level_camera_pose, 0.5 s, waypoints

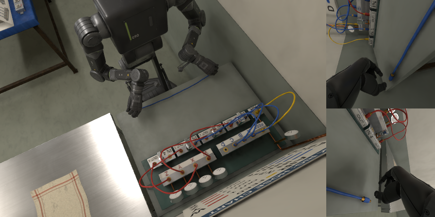R -232 1017 384, -45 87 -22, 16 -17 -97, 11, tips 15 28 125, 15 65 125, 6 43 74, -10 40 66, -21 39 60. L 235 1030 658, 60 70 40, -55 0 83, 10, tips 15 -29 124, 15 -64 125, 6 -44 74, -10 -40 66, -22 -40 59. Base. Camera 1076, -6 93 37, 100 7 0
R442754346455587478516483403011t500500500i500500500m500500500r500500500l500500500 L559758414560570540445500583010t500500500i500500500m500500500r500500500l500500500 B500500500

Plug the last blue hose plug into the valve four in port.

R439758354433569474537500407010l501500500 L559758415560570540445500583010
